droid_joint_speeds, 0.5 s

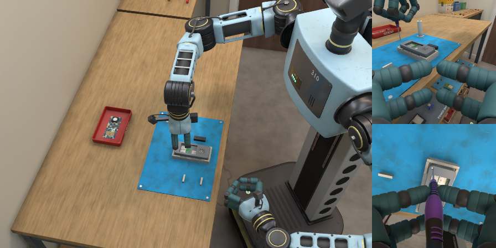R joints 77 20 -76 86 -101 100 -12, 485 -45 87, -3 -1 -100, -24 -97 2, 3, tips 18 -10 107, 19 9 107, -19 5 109, -19 -4 109. L joints -8 63 -18 112 145 -55 -11, 375 142 76, 11 -99 -12, -99 -11 0, 3, tips 19 10 109, 19 -10 109, -19 -10 109, -19 10 109. Torso joints 653. Base. Camera 707 680 1135, -19 -59 -79, -95 31 0

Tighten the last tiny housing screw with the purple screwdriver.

[0.10, 0.08, -0.12, 0.00, 0.05, -0.07, -2.13, 1.00, 0.000, 0.000, 0.000, 0.000, 0.000, 0.000, 0.000, 0.000, 0.000, 0.000, 0.000, 0.000, 0.00, 0.00, 0.00, 0.00, 0.00, 0.00, 0.00, 0.97, 0.000, 0.000, 0.000, 0.000, 0.000, 0.000, 0.000, 0.000, 0.000, 0.000, 0.000, 0.000, 0.000, 0.000, 0.000, 0.000]
